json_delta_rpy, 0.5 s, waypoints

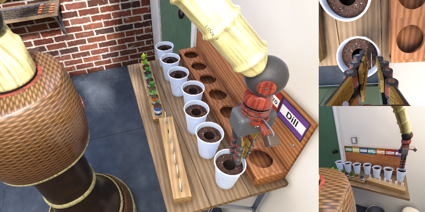R 526 -513 147, 0 0 -100, 96 -28 0, 16. Base. Camera 168 -741 722, 32 64 -70, 86 -50 -6

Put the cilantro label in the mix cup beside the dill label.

{"arm": {"position": {"x": 0.7, "y": 0.8, "z": 17.4}, "rotation": {"roll": -0.1, "pitch": 0.0, "yaw": 0.1}}, "base": {"forward": -0.1, "left": -0.1, "turn_left": 0.0}}
